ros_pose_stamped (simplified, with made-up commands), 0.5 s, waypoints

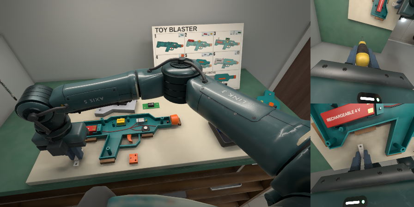R 393 125 44, -1 0 -100, -22 -98 0, 11. L 586 277 300, 1 0 -100, -98 21 -1, 29. Base. Head -19 43. Camera 108 -27 460, 69 -24 -68, -33 -95 0
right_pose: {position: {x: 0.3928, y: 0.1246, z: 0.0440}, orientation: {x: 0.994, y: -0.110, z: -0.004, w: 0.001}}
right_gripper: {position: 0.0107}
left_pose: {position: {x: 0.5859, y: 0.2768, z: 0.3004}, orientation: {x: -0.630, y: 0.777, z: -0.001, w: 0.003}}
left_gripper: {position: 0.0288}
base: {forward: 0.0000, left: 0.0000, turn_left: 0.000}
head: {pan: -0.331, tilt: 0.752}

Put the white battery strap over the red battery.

right_pose: {position: {x: 0.3964, y: 0.1246, z: 0.0913}, orientation: {x: 0.994, y: -0.111, z: -0.004, w: 0.001}}
right_gripper: {position: 0.0000}
left_pose: {position: {x: 0.5857, y: 0.2768, z: 0.3008}, orientation: {x: -0.630, y: 0.777, z: -0.001, w: 0.003}}
left_gripper: {position: 0.0004}
base: {forward: -0.0002, left: 0.0001, turn_left: 0.000}
